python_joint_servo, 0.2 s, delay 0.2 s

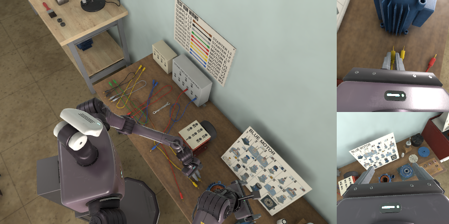R joints 126 61 -104 110 -72 -10 138, 592 -271 524, 68 0 -74, 0 -100 0, 110. L joints 19 11 -39 70 -37 -36 17, 514 -33 40, 30 -48 -83, -85 -53 0, 11. Torso joints 887. Base. Camera 251 -364 1520, 13 47 -87, 96 -26 0
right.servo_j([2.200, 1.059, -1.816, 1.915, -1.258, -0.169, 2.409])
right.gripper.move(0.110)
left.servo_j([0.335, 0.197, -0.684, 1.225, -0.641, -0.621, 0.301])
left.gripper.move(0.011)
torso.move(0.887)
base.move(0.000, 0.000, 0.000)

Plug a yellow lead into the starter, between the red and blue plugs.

right.servo_j([2.200, 1.060, -1.816, 1.916, -1.258, -0.169, 2.409])
left.servo_j([0.174, 0.254, -0.580, 1.657, -0.702, -0.956, 0.599])
left.gripper.move(0.000)
